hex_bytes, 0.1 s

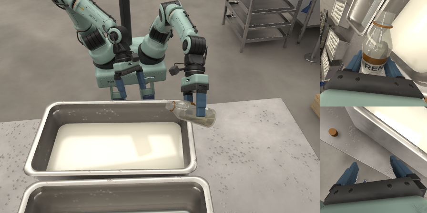R -108 789 894, 24 85 -47, -69 -19 -69, 93. L 111 691 670, -1 66 -75, -45 67 59, 61. Camera 912, 0 70 71, 100 0 0

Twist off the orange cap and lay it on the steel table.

7D883F7DB7FA81280302181F8097FF8167DA83C7CD
